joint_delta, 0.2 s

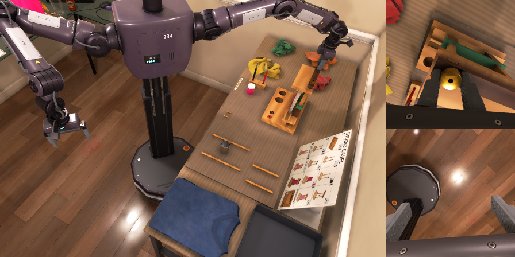R joints 12 118 -19 129 -68 17 125, 321 -400 1159, 0 0 -100, 0 -100 0, 110. L joints -25 110 -72 45 18 62 -5, 152 839 1123, 0 0 -100, 89 -46 0, 27. Torso joints 900. Base. Camera 999 -154 2000, -57 21 -80, 30 95 3

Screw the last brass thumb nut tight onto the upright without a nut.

R499500501500500500500500 L480494497486547499430473 B500500500
